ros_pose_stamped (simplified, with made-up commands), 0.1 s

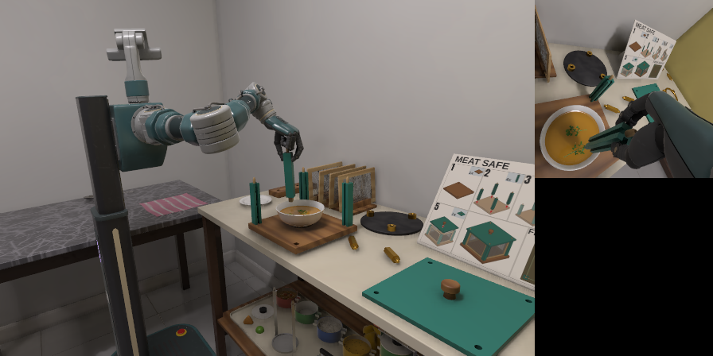R 405 -375 274, 0 0 -100, 62 -78 0, 20, tips 16 29 124, 24 64 125, 7 63 125, -10 43 56, -22 42 51. Base. Camera -255 -1238 476, 54 81 -24, 82 -56 -5
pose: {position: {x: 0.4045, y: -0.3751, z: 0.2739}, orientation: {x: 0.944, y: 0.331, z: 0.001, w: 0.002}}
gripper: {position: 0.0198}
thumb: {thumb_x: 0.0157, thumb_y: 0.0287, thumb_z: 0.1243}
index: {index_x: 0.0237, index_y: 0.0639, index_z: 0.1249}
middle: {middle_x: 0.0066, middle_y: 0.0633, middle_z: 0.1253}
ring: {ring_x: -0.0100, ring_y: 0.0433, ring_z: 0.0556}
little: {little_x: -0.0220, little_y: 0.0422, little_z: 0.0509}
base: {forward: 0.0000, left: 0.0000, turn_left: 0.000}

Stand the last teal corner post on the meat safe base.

pose: {position: {x: 0.3876, y: -0.4031, z: 0.2702}, orientation: {x: 0.968, y: 0.252, z: 0.000, w: 0.001}}
gripper: {position: 0.0050}
thumb: {thumb_x: 0.0167, thumb_y: 0.0458, thumb_z: 0.1193}
index: {index_x: 0.0228, index_y: 0.0566, index_z: 0.1224}
middle: {middle_x: 0.0060, middle_y: 0.0538, middle_z: 0.1216}
ring: {ring_x: -0.0101, ring_y: 0.0436, ring_z: 0.0554}
little: {little_x: -0.0216, little_y: 0.0422, little_z: 0.0509}
